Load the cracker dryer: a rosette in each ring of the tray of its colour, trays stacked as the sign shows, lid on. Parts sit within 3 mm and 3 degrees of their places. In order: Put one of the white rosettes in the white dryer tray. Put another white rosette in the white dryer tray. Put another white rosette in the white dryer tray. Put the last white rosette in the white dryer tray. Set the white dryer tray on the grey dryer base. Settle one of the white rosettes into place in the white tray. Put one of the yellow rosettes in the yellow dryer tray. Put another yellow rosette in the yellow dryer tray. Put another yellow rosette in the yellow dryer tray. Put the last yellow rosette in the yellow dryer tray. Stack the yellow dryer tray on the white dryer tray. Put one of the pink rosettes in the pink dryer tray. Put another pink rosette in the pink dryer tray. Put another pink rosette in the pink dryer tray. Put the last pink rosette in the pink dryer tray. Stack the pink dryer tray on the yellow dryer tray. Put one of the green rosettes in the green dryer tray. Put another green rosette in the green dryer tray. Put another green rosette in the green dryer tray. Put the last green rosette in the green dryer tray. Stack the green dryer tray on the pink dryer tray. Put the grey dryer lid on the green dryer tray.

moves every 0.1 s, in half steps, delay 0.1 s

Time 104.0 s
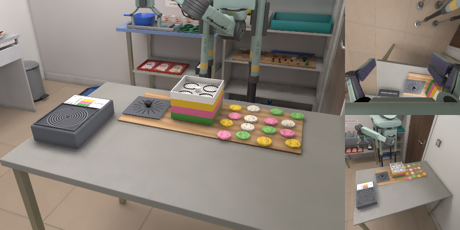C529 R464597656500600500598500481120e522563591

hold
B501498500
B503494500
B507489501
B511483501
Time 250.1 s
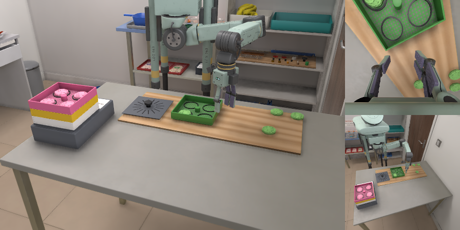C529 R552641518499600501570500571060e587588601

R593514464499474498500
R594514461499474498500
R595516460499474498500
R590518464499474498500
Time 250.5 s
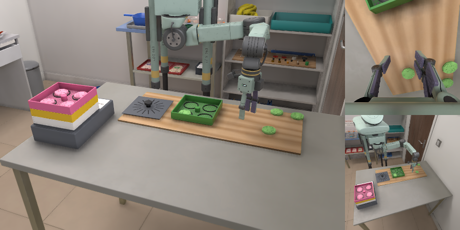C529 R569644512499600500557500582060e587590600

R576520469499476498500
R558522476499478498500
R531522487500484497500
R512520495500488497500
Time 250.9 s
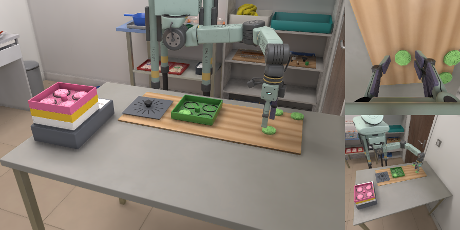C529 R587649505499600500540500592060e585593595

R500512497
R499504498
hold
hold
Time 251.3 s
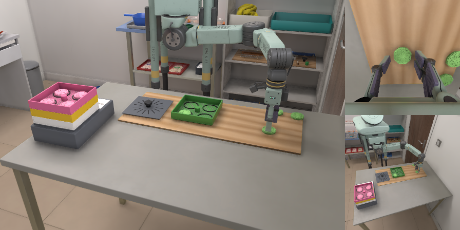C529 R587651504500600500537500593060e585594594

R500500500
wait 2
R500508500
R500514500
R500520500
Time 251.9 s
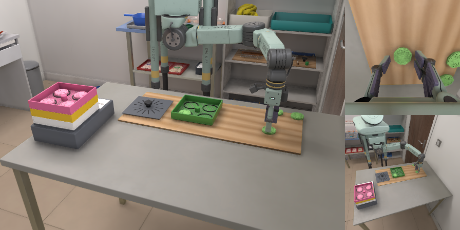C529 R587652504500600500537500593060e585594594

R500518500
R500512500
R500506500
hold
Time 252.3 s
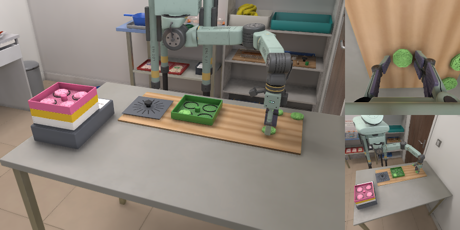C529 R587655504500600500537500593060e586595594

R500502500500500500487
hold
hold
hold
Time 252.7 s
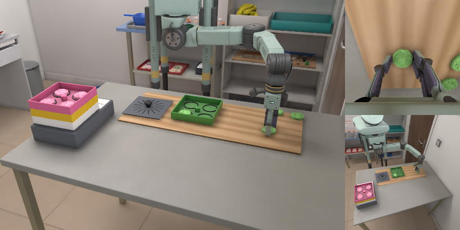C529 R587655504500600500537500593050e586596594

R500498500
R500486500
R494474502500498500500
R469468513500490500500
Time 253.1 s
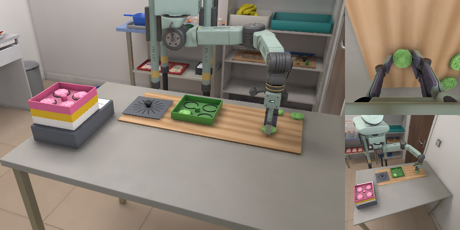C529 R587653504500600500537500593049e586595594

R442470524500478500500
R420474533500470500500
R405478537500466500500
R399480540500464500500
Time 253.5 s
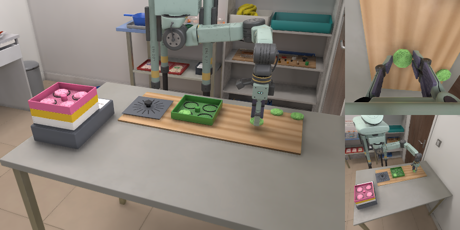C529 R574648510501600500521500598049e587591598

R395482543500462503500
R395484543500460503500
R396484542501462502500
R397484539501462502500
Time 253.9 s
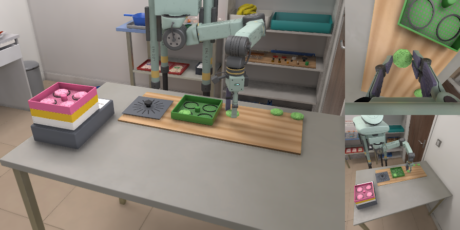C529 R550643520501600499490501600049e587585602

R398488538501462502500
R414494535501464502500
R431500528501468502500
R461510516500476503500
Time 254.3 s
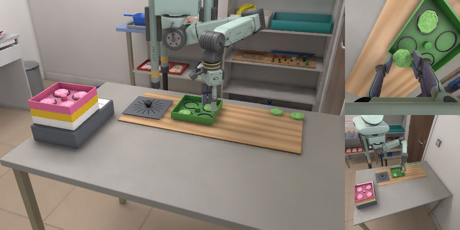C529 R531642527501600500465500594049e584580600

R485516505500486503500
R497512500501492502500
R499506498
hold
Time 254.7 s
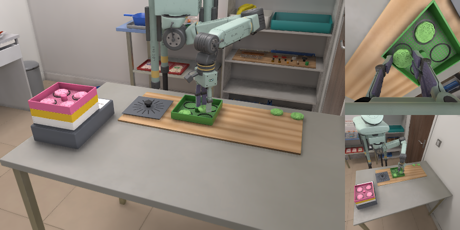C529 R529644528500600500458500591049e584580599

hold
hold
R501516502
R501530502
R500538500
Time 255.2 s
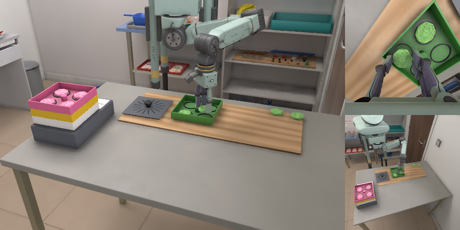C529 R529647528500600501458500591049e585582599

R500536500
R500526500
R500512500500500500507
hold
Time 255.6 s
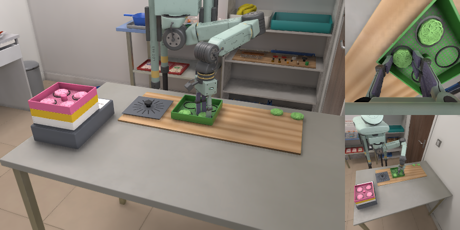C529 R530653528500600500458500591049e585584598

hold
hold
R500498500
R500488500
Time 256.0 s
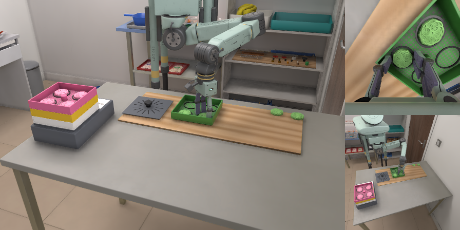C529 R529653528500600501458500591056e585584598

R500472500
R506450500
R516434500500500500504
R545436500500496500500
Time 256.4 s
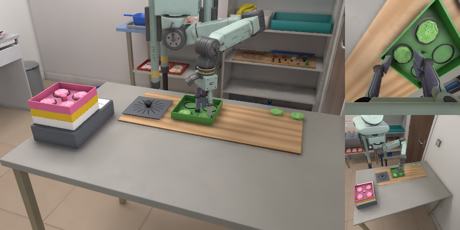C529 R531643528500600500458500591056e585580600

R574450502500492500500
R595466503500488500500
R600482503500486500500
R603496503500484500500
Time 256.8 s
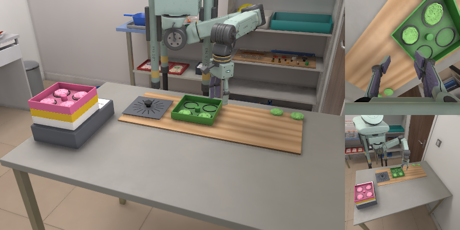C529 R549635528500600500451500587060e587578610

R603502503500484500500
R600504503500486500500
R603506503500486497500
R603510503500484497500
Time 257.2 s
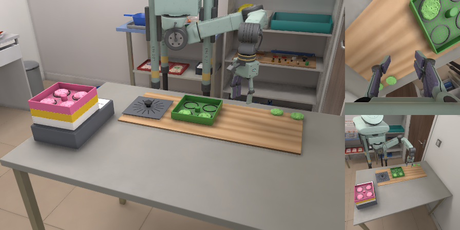C529 R568636529499600500443499582060e588580616

R599514501499484498500
R599518501500484500500
R602520502500486497500
R600522503500486497500
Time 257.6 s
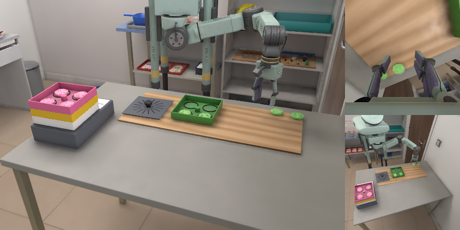C529 R590639529499600500434499575060e589583619

R600522503499484498500
R599526501499484498500
R595528500499486498500
R581528502500486497500
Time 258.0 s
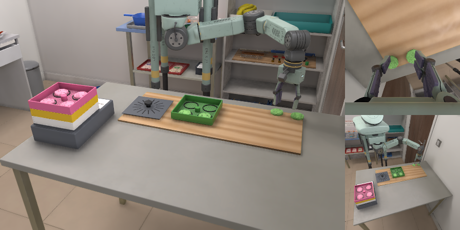C529 R611644530499600500426500567060e590587618

R559526501500486497500
R534524500499490498500
R511520498500494500500
R502512499
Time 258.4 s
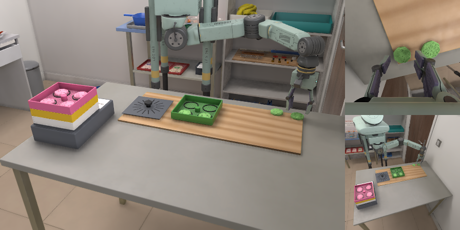C529 R622650530500600500420500560060e590591615

R499506498
hold
hold
hold
R500506500
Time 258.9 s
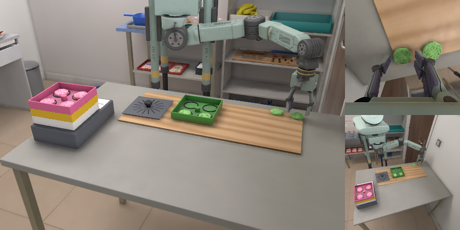C529 R622651530500600500420500560060e590591614

R500514500
R498520501
R497518500
R500512500
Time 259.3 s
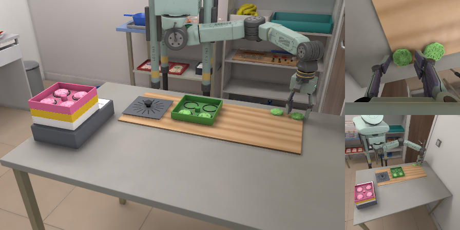C529 R622654530500600500420500560060e591593615

R500506500
R500502500
R500500500499500498488
hold
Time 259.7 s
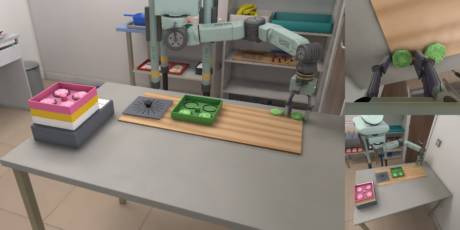C529 R622655530500600500420500560059e591593615

R500500500500500500500
hold
R500498500
R500488500
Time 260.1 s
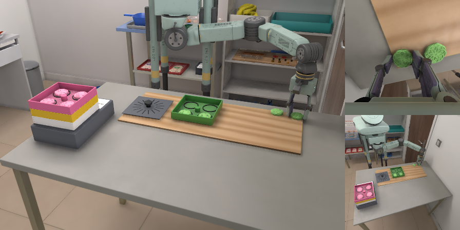C529 R622655530500600500420500560049e591593615

R494474500500498500500
R468468506500490500500
R438466514500480500500
R415468518500470500500
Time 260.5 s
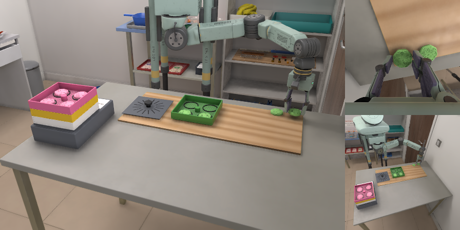C529 R615649531500600500416500554049e591589618

R401472520500464500500
R394476521501464502500
R389476522501464502500
R388478523500462503500
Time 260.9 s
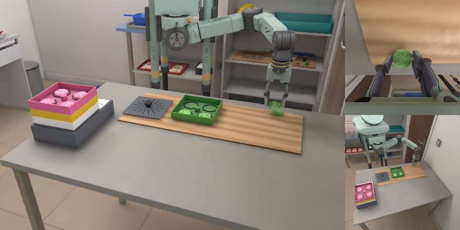C529 R597644535501600500406501533049e590585625

R388484523500462503500
R386488522500462503500
R386490522501462502500
R389494522501462502500
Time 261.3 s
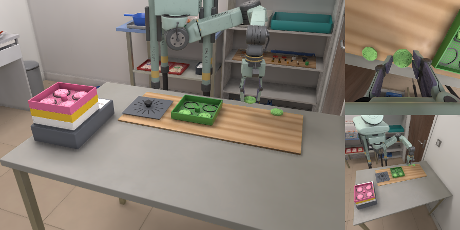C529 R570640541501600500400501503049e588576629

R386496522501462502500e494478490
R388500523500462503500e501506480
R392504522500464503500e503508476
R409510518500466503500e498496473
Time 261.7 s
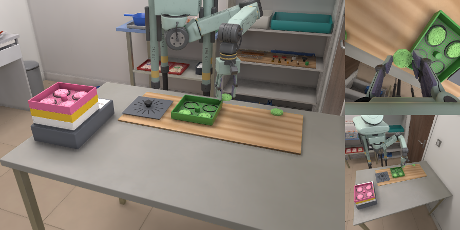C529 R549640545501600500402501479049e587574627

R430512513501468502500e501502473
R461516507501478502500e506520479
R484518503500486500500e509528489
R497514500e507522496
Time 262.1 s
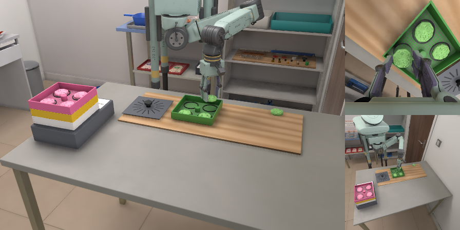C529 R537644547501600500409501459049e588577622

R500506500498498501500
hold
R500500500501500502500
hold
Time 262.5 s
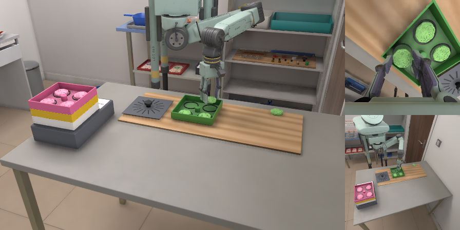C529 R537644547500600500409500458049e588578622

hold
hold
R500514500
R500530500
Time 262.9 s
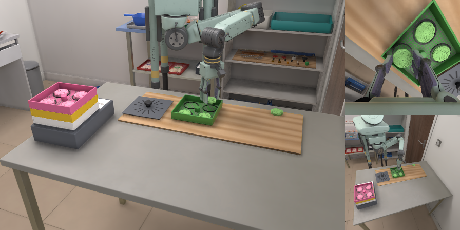C529 R537645547500600500409500458049e588579621

R500538500
R501536502
R501524502
R500514500499500498507
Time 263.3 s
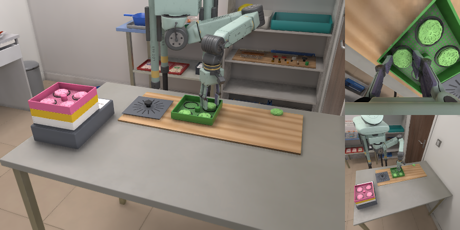C529 R537652548500600501409500458049e589581621

hold
R500500500500500500500
hold
R500498500
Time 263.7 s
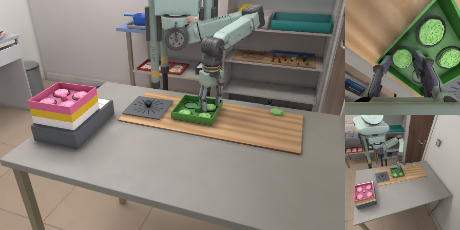C529 R537653547500600500409500458056e589582620

R500488500
R503474500
R507452499
R516436497500498500504
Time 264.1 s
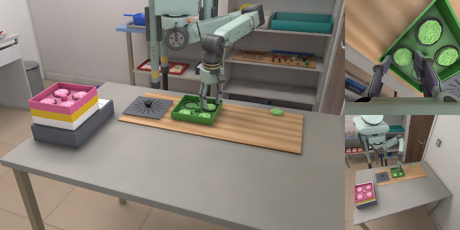C529 R537648547500600500409500458056e589579622

R543440495500494500500
R572456491500490500500
R591476490500486500500
R597494487500484500500
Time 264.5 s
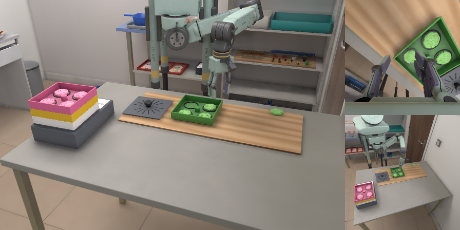C529 R551638546500600500412500452060e588577628

R599506489500484500500
R599510489500484500500
R599510489502484499500
R597510487500482497500
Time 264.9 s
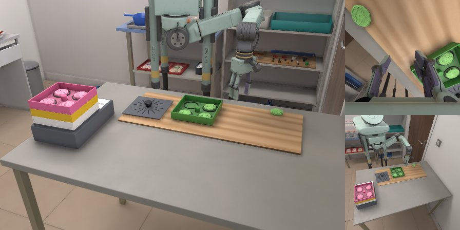C529 R569639544499600500418499443060e588579632

R597512487499482498500
R599514489499484498500
R596518488500484497500
R589524487500484497500
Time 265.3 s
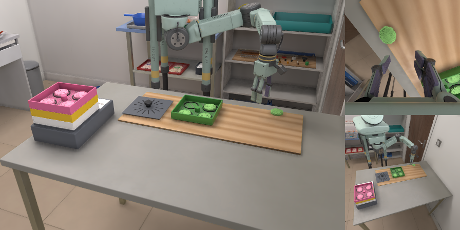C529 R593642541499600500427500432060e589582631

R572532491499484498500
R550538494499486498500
R524532495499490498500e506526492
R509524498502494499500e503516497
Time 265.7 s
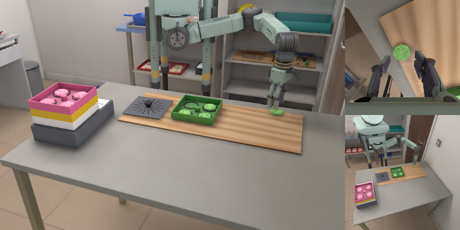C529 R604649539500600500434500425060e591587629

R500512500e502508499
R500506500499498498500e500500503
Re500500503
hold
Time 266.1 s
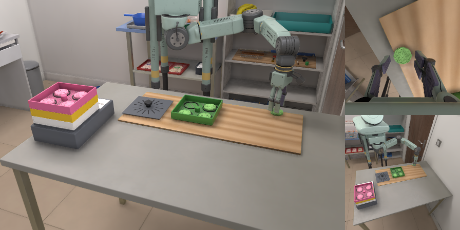C529 R604651539500600500435500424060e591588629

hold
hold
R498506501
R497514500
R498520501
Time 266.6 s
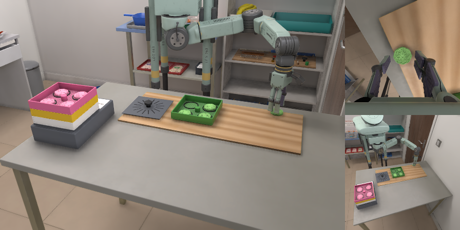C529 R604652539500600500435500424060e591588629

R500518500
R500512500
R500506500
hold
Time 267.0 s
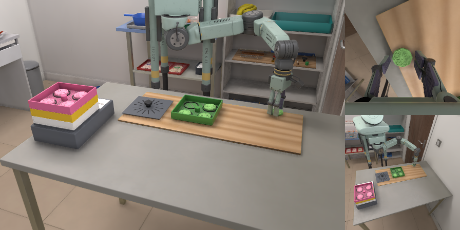C529 R604655539500600500435500424060e591590629

hold
R500500500500500500487
hold
hold
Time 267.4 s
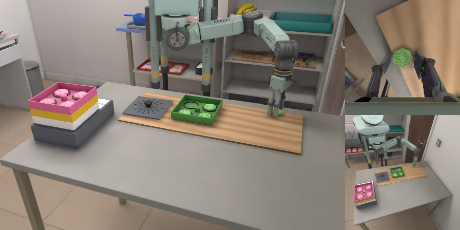C529 R604655539500600500435500424054e591590629

hold
hold
hold
R500494500
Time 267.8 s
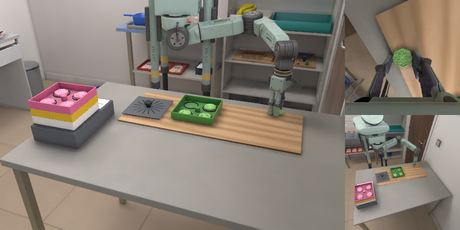C529 R604655539500600500435500424049e591590629

R500482500
R486472502500496500500
R457470508500486500500
R428472512500476500500
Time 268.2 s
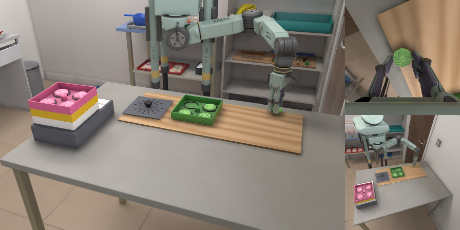C529 R600650540500600500438500421049e590587630

R412476515500468500500
R407480517501466502500
R404484517501466502500
R402484516501466502500
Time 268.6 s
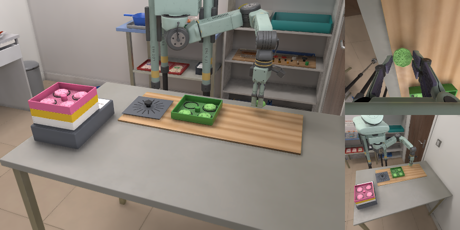C529 R583646543501600500456500410049e589582633

R401486517501466502500
R401484517498464501500
R401484517498464501500e492474494
R402486518501466502500e501496486
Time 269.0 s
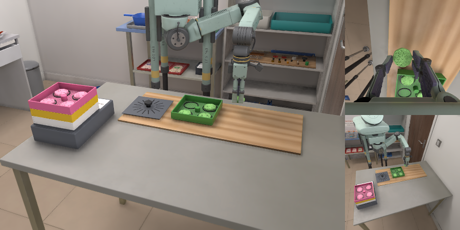C529 R560642547501600500484500401049e587574633

R404488517501466502500e504506478
R400490515500466503500e499496472
R401492517500466503500e500498463
R402496518501466502500e502506453
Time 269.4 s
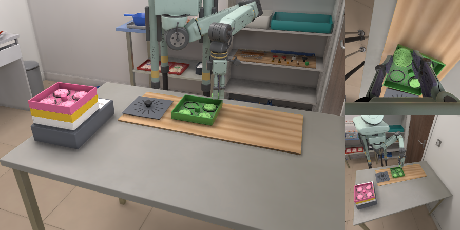C529 R539640551501600500509500400049e587573627

R401498517501464502500e495492446
R410504515501466502500e487476445
R425512512500468500500
R453518507500474503500
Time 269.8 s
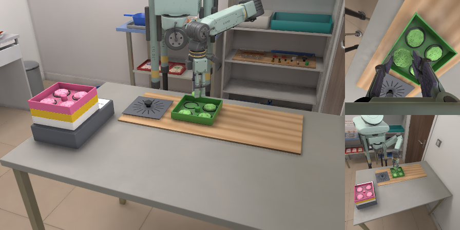C529 R520641554501600500533500406049e585569616

R479518503500482503500
R496514501500490503500
R500508500
R500504500
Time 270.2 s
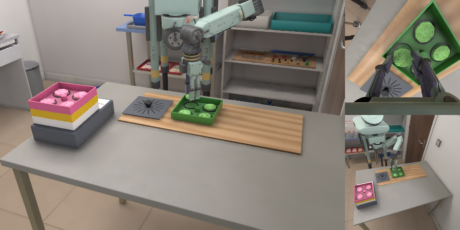C529 R517644555500600500542500409049e584569614

R500502500500500500500
hold
hold
R499504498
R499512498
